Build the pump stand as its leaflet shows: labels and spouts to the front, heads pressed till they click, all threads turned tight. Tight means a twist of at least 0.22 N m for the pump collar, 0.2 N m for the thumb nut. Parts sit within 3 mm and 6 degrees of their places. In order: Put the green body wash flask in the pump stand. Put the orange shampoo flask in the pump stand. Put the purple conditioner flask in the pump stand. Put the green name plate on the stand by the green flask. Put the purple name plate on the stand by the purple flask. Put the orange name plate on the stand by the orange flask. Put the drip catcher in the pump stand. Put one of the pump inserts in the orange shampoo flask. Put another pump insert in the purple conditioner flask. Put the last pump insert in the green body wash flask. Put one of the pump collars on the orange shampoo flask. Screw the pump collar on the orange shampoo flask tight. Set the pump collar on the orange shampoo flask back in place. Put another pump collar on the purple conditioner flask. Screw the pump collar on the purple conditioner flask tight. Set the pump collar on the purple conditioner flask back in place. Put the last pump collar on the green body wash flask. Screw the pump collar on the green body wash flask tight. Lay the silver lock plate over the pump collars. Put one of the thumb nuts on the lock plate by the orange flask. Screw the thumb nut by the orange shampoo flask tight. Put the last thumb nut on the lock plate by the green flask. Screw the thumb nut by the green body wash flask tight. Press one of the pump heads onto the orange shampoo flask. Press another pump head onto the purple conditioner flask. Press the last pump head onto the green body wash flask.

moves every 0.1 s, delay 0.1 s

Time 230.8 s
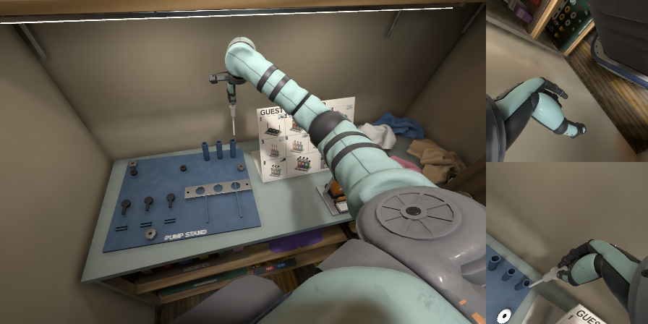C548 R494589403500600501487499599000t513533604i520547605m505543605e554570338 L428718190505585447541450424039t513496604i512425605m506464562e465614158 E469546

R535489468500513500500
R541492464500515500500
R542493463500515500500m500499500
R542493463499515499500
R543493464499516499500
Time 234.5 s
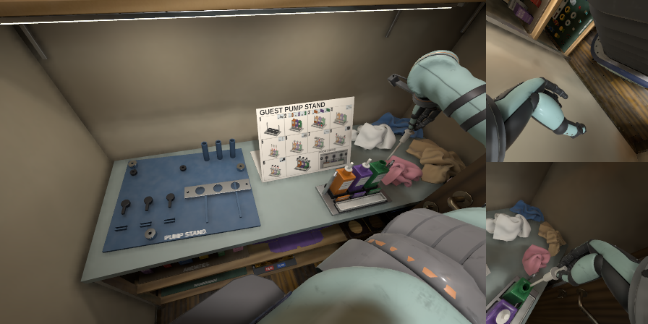C548 R627586365505600504597494523000t513532604i520547605m505543605e620558287 L427718190505585447541450424039t513496604i512425605m506464562e464614159 E469546

R498517503e498512502
R498524501
R499527500
R499528500
R499528500
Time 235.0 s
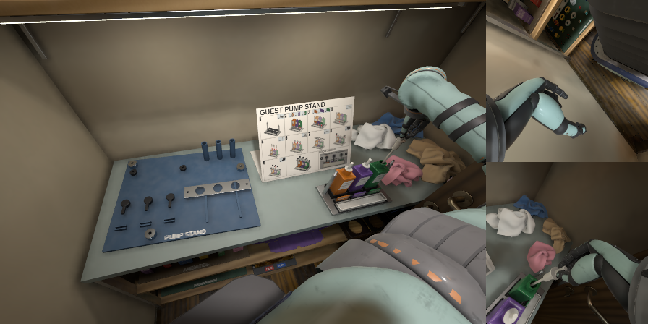C548 R627598366503600504597496523000t513532604i520547605m505543605e619565287 L427717190505585447541450424039t513496604i512425605m506464562e464614159 E469546

R498528500
R498528500
R499527500
R499524500
R499519500
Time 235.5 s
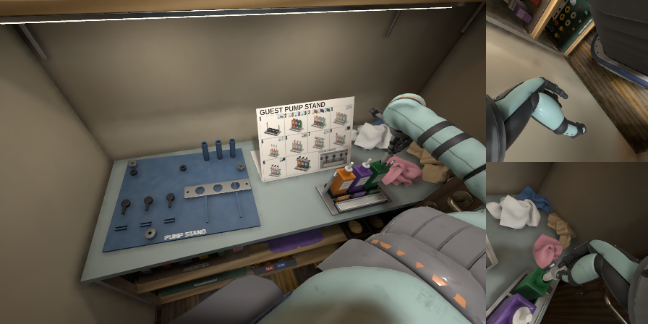C548 R627614366503600503597496523000t513532604i520547605m505543605e618572286 L427717190505585447541450424039t513496604i512425605m506464562e464614159 E469546

R499515500
R498510500
R498504500
hold
hold
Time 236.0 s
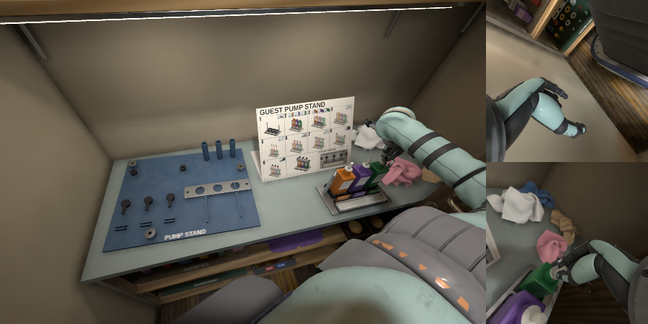C548 R627620366503600504597496523000t513532604i520547605m505543605e617574286 L427717190505585447541450424039t513496604i512425605m506464562e464614159 E469546

R499499500
hold
R498499501
R498500501
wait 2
Rt500504499i499496499
R499499500500499500500t500501500i500499500
Rt500499500i500501500
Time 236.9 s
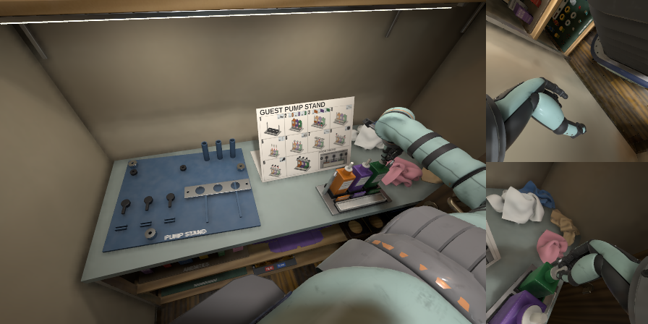C548 R627621367503600504597496523000t513532604i520548605m505543605e617574286 L427718190505585447541450424039t513496604i512425605m506464562e464614159 E469546

Rt500498500i500501500m500502500
Rt500498500i500502500m500503500
R498498501500499500500t500497500i500502500m500504500
R498490501t500494500i500506500m500510501
R498479500t500489500i500511500m500514501
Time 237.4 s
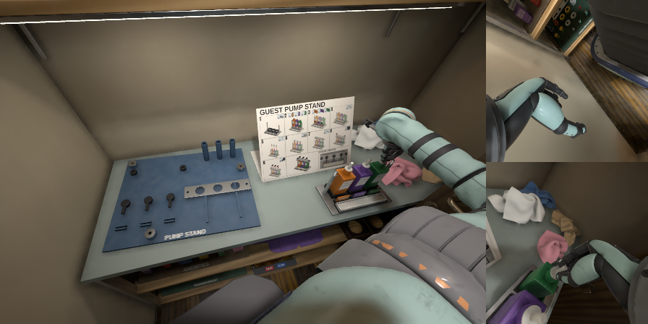C548 R626620366503600504597497525007t513529604i520551605m505546605e617574285 L427717190505585447541450424039t513496604i512425605m506464562e464614159 E469546

R499466499t500485500i500515500m500517500
R499455500t500485500i500515500m500516500
R497449500i500509500
R493448500500498500500
R483454499499492500500
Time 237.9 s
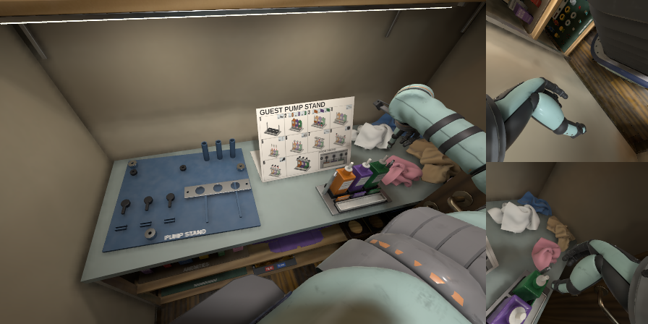C548 R626599366502600505597497525045t513511605i520569606m505568605e619564286 L427717190505585447541450424039t513496604i512425605m506464562e464614159 E469546

R471463497499486500500
R459476496499480500500
R451488496499475500500
R448496495499473500500
R450499495498474500500e498509502
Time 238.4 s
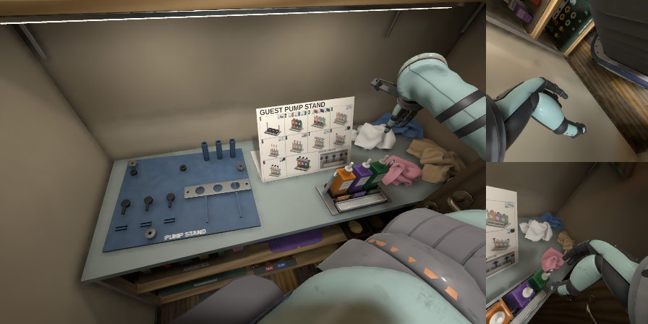C548 R607585364502600504582496557047t513510604i520569606m505569605e620562285 L427717190505585447541450424039t513496604i512425605m506464562e464614159 E469546

R459499496499479501500
R470499498499485501500
R483499499499492501500
hold
R498499500
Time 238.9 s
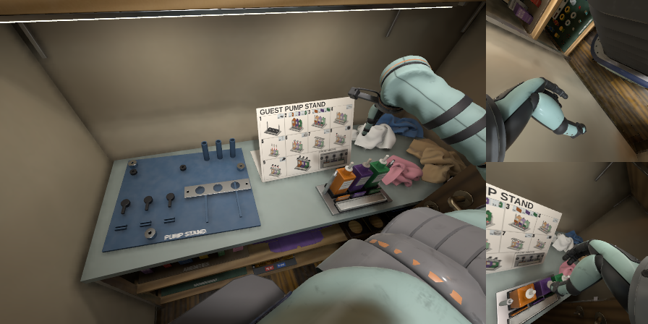C548 R591585363500600503563498578047t513510604i520569606m505569605e620564287 L427717190505585447541450424039t513496604i512425605m506464562e465613159 E469546

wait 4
R498498500
hold
hold
hold
B500500505
B501501514
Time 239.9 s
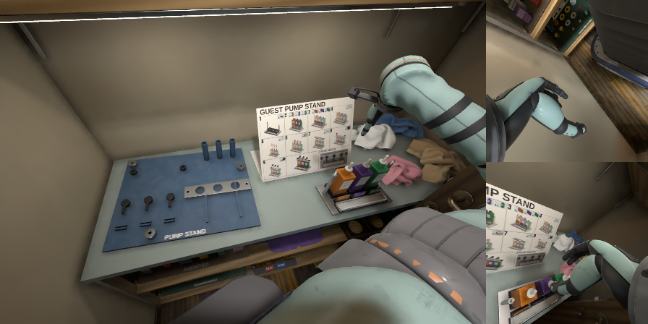C548 R591585363500600503563498578047t513510604i520569606m505569605e619563287 L427717190505585447541450424039t513496604i512425605m506464562e464614159 E469546

B502502525
B503503534
B504504543
R497499501 B504504552
B504505560
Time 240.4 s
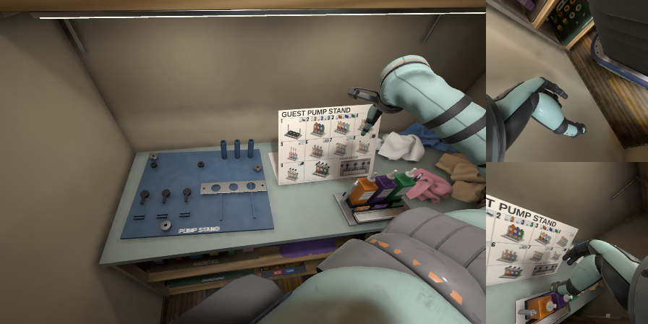C548 R591585363500600503563498578047t513510604i520569606m505569605e619563287 L427717190505585447541450424039t513496604i512425605m506464562e464613158 E469546

B505506566
B506506571
B506506575
B506507578
B506507579
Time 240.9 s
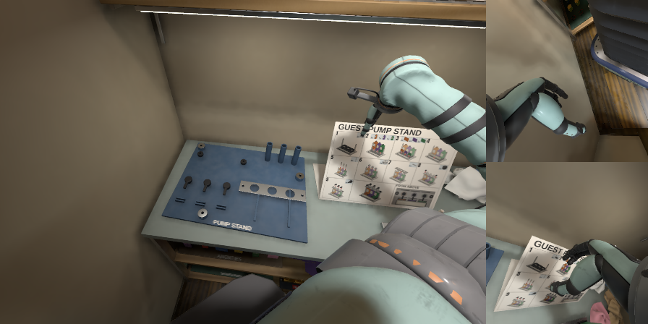C548 R591585363500600503563498578047t513510604i520569606m505569605e619563287 L427717190505585447541450424039t513496604i512425605m506464562e464613158 E469546

B506507579
B506507577
B506506575
B505506571
B505506565
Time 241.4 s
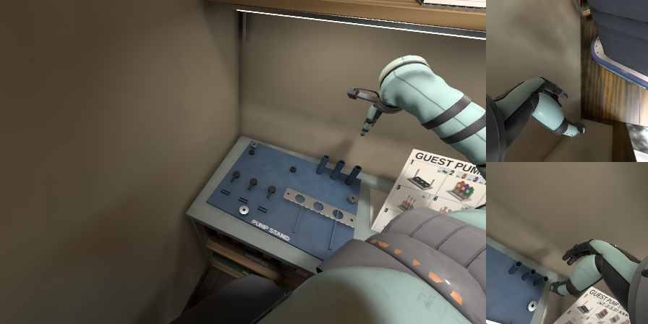C548 R591585363500600502563498578047t513510604i520569606m505569605e620563287 L427717190505585447541450424039t513496604i512425605m506464562e465613158 E469546

B505505559
B504504551
B503504543
B503503534
B502502524
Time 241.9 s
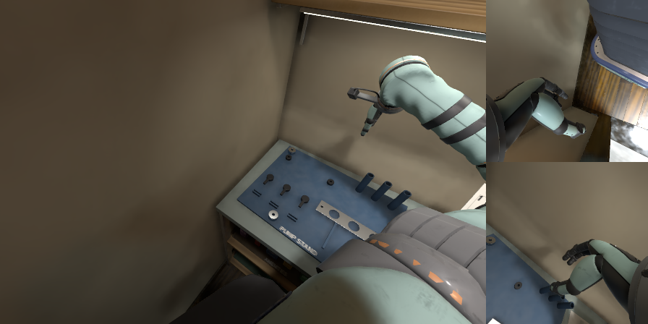C548 R591585363500600502563498578047t513510604i520569606m505569605e620563287 L427717190505585447541450424039t513496604i512425605m506464562e465613158 E469546

B501501513
hold
hold
R496505505500497500500 B500500500
R493514513500492500500
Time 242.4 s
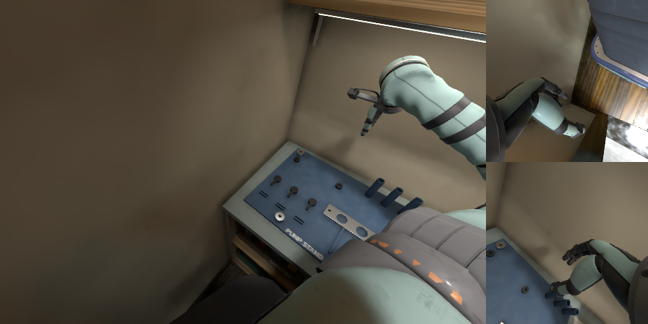C548 R590586364500600502562498579047t513510604i520569606m505569605e619564287 L427717190505585447541450424039t513496604i512425605m506464562e464613159 E469546

R489524521500487500500
R486533528500484500500
R484538532500482500500
R483539533500480500500
R483540533501480500500
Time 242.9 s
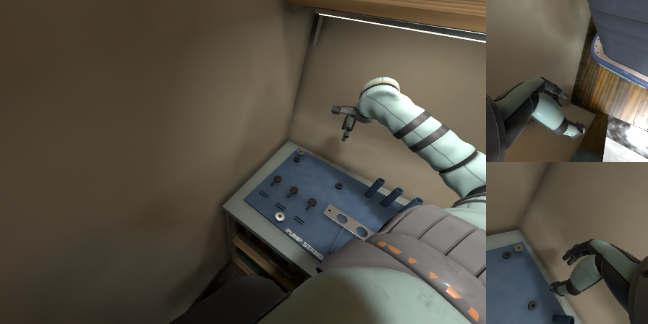C548 R584605378500600500535500594047t513510604i520569606m505569605e613576294 L427717190505585447541450424039t513496604i512425605m506464562e464613158 E469546

R484540533501480500500
R484540533501480500500
R483540533501480500500
R483540533501480500500
R484540532501480500500
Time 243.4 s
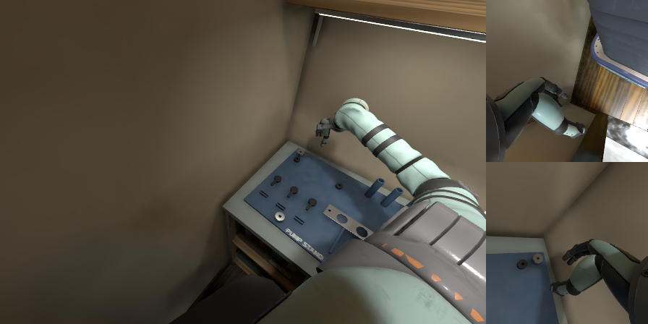C548 R575627397500600499499501600047t513510604i520569606m505569605e601587304 L427717190505585447541450424039t513496604i512425605m506464562e464613158 E469546

R485537531501481500500
R486533527501483500500
R489524520501488500500
R492515513501492500500
R495508507501495499500
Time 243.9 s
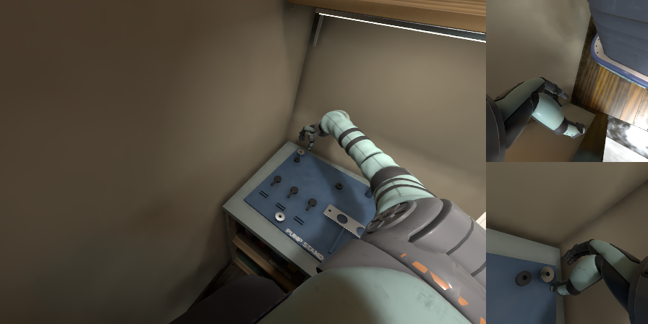C548 R569644409500600499472501596047t513510604i520569606m505569605e586591316 L427717190505585447541450424039t513496604i512425605m506464562e465613158 E469546

R498503503
hold
hold
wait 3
R500498499
hold
